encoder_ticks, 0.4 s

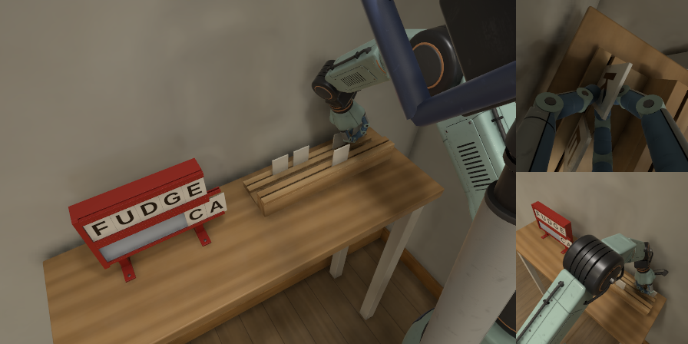R joints -10 38 86 -37 54 -160, 572 -9 45, 11 -45 -89, -97 -23 0, 1, tips 0 -10 147, 6 5 146, -6 4 146. Torso joints 283. Base. Camera -154 444 765, 67 -14 -73, -25 -97 -5
1929,2477,3027,1632,2657,232,1,0,-10,147,6,5,146,-6,4,146,283,0,0,2048

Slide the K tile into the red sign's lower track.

1928,2419,3011,1663,2712,189,4,0,6,138,-11,-7,134,11,-6,134,283,0,0,2048
